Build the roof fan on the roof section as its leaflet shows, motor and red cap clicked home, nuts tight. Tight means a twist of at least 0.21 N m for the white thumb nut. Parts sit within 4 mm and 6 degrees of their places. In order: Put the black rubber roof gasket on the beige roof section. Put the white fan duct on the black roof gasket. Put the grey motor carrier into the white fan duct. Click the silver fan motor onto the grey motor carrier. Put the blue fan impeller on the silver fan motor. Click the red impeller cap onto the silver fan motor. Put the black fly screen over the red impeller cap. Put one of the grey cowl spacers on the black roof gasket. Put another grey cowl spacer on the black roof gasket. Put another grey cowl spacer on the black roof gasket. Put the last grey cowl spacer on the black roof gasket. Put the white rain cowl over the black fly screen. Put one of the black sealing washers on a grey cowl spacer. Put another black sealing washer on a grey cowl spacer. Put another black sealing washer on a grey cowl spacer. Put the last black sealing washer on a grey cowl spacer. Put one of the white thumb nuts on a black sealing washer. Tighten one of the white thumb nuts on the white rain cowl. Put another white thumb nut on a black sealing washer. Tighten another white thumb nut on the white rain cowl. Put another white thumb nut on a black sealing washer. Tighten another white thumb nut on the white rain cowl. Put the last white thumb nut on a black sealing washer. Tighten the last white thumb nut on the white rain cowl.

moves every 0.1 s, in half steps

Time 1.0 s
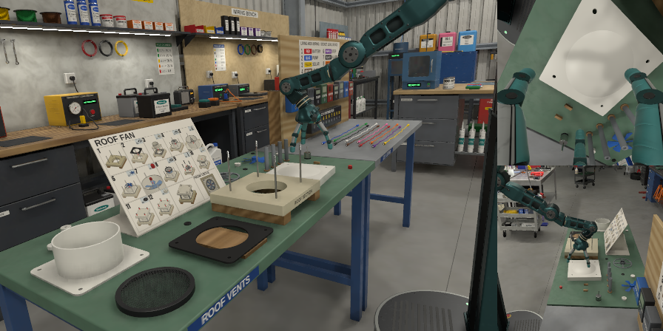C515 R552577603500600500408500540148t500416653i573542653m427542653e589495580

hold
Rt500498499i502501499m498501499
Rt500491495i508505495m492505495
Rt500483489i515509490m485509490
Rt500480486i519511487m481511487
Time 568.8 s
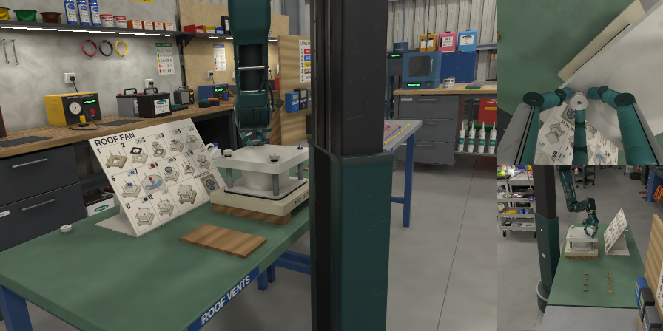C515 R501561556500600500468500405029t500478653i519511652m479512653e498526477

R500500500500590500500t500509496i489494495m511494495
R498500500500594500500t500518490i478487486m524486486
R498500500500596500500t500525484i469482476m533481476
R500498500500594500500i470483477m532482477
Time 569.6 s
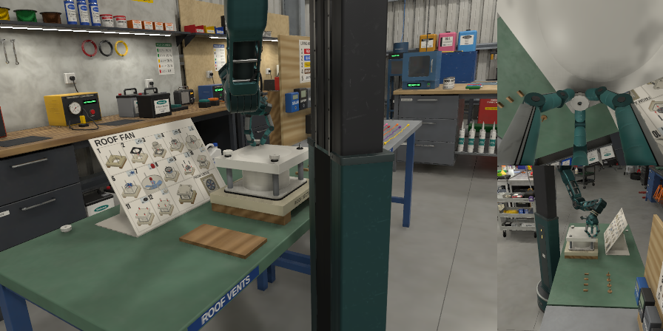C515 R501561556500600500400500506023t500481651i516509652m481511652e493517493

R502498502500468502500t500499500i501500500
R502498500500426502500t500498500i501500500m499501500
R502500500500408500500t500498500i501500499m498501500
R500500500500406500500t500497500i502501499m497502500
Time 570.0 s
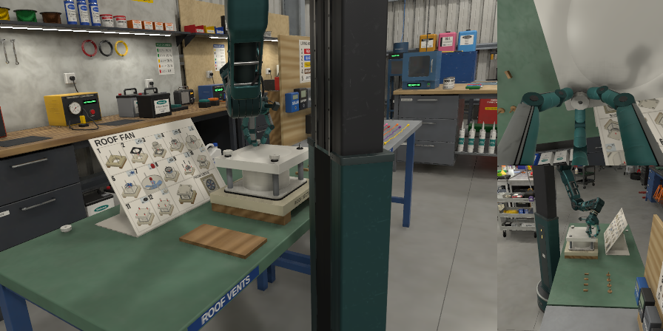C515 R501561556499600499407499463029t500478652i519511653m479512652e494521487

R500500498502406500500
R500502498502406500500m499501500
R500502498500406500500t500498500i503502500
R500500500502412500500t500501501i499499501m501499501
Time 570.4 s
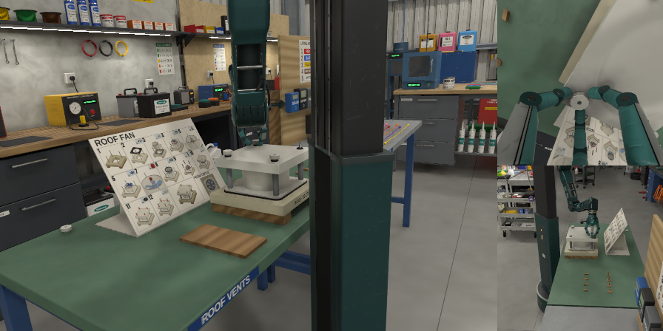C515 R501561556500600499447499415033t500476652i520512652m477513652e497525479

R502498500502442500500t500503501i497498501m506496501
R502500500500482500500m504498500
R500500500500532500500t500505500i496497500m505497500
R500500500500574500500t500504498i495497498m506496497
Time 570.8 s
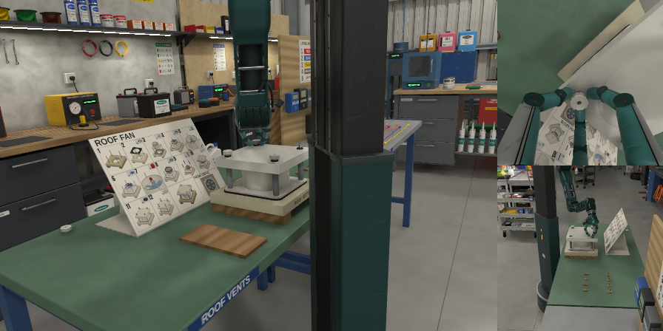C515 R501561556500600500469500405027t500478653i518510653m480512653e498526477

R500500500500592500500t500512494i486492492m516490491
R500500500500594500500t500520490i476486485m526485484
R500500500500594500500t500525486i471483478m531482478
R500498500500594500500t500526485i469482476m533481476
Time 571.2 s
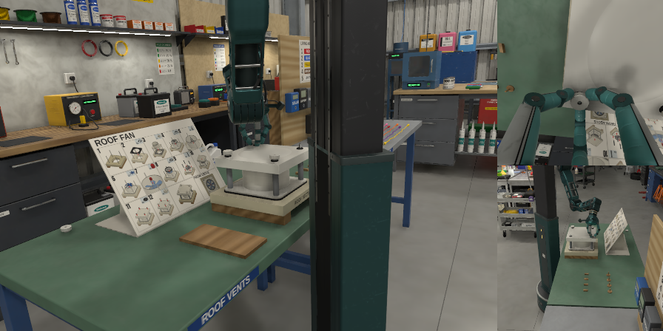C515 R501561556499600500420499441023t500480652i516509652m482510652e495522484

R502498500500594500500t500526485i469482476
R502498502498588500500t500520490i476486484m526485484
R502498500498558498500t500507497i491495496m510494496
R502498500500520498500t500499500i501500500m499500500
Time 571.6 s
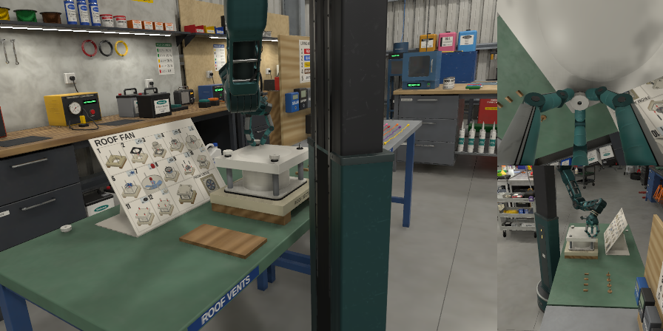C515 R501561556500600500400500502023t500481651i516509651m482510652e493517492

R502498500500468500500t500498500m499501500
R502498500500426502500t500498500i501501500m499501500
R502500500500408502500t500498500m498501500
R502500500500406500500t500496499i502501499m497502499
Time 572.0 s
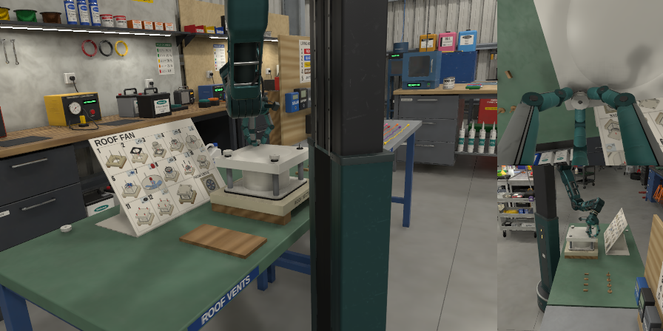C515 R501561556499600500407499463029t500477652i519511652m479512653e494521487

R500500498500406500500t500497500i502501499
R500500498502406500500
R500502500502406500500i503501500m499501500
R500500500502412500500t500501501i500500501m501499501
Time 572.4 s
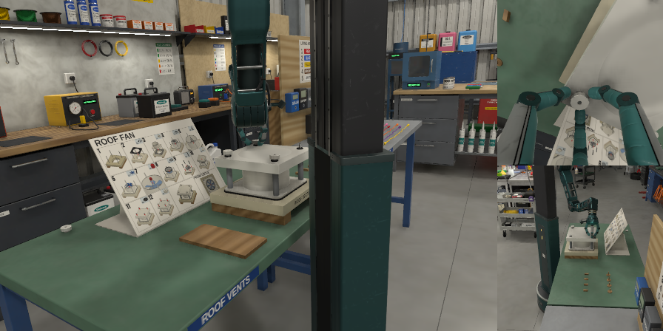C515 R501561556500600499455499411034t500474652i521512651m477513652e497525478

R502500500502442500500t500503501i498499501m506497501
R502500500500474500500t500504501m508495501
Rt500505500i496498500m504497500
R500500500500504500500t500506500i496498500m500500499
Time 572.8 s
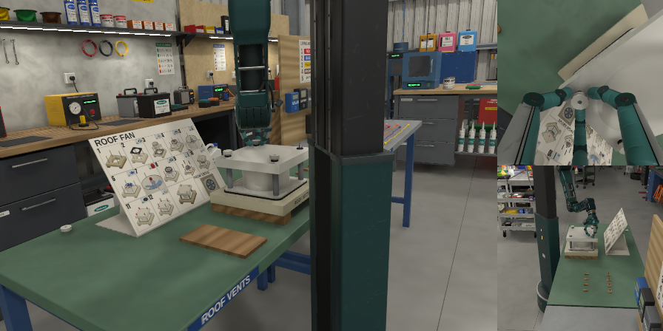C515 R501561556500600500481500402028t500478653i519511652m481511654e499526477

R500500498500528500500t500501499i496498500
R500500498500552500500t500506497i494496497m511494495
R500502498500562500500t500516492i483490490m524486488
R500500500500564500500t500521489i477487485m529483483
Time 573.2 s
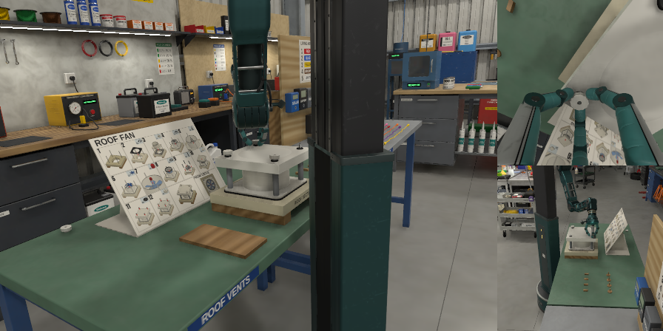C515 R501561556500600500451500413024t500480652i517510652m481511652e497525478

R500498500500564500500t500520490m527484484
R500498500500564500500t500521489i477487485m527484483
R502498500500566500500t500523488i474486483m530482481
R502498500498566500500t500525486i472484480m532481477
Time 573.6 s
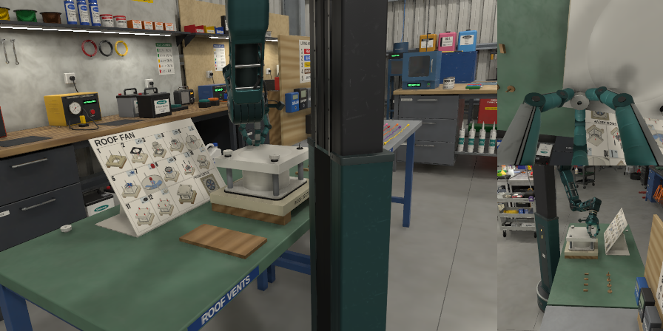C515 R501561556499600500415499447023t500481652i516509651m482510652e495523483

R500498500498564498500t500526485i471483478m534480475
R502498500500564498500t500525486i471484479m533480476
R502498500500564500500m533481477
R502498500500560500500i472484480m532481478
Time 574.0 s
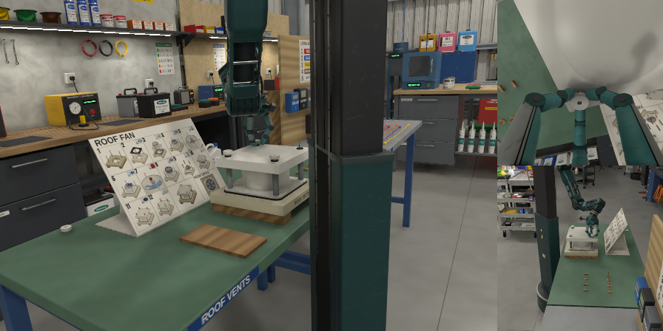C515 R501561556500600501400500492022t500481652i516509651m482510652e493518490

R502498500498538500500
R502498500498514500500
hold
hold
Rt500513494i485492492m517490491
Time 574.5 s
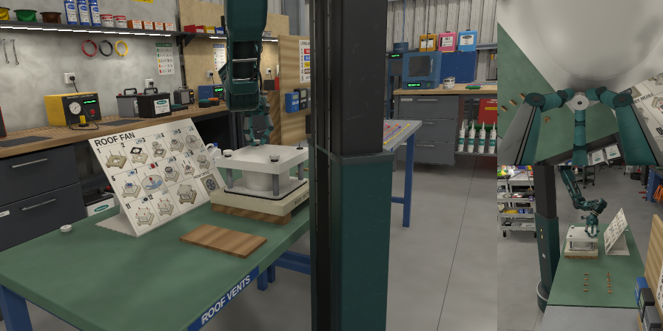C515 R501561556500600500400500508022t500481652i516509651m482510652e493516493

Rt500501500i499500500m501500500
Rt500499500i501500500m499500500
Rt500498500i501501500m499501500
Rt500498499i501500499m499501499
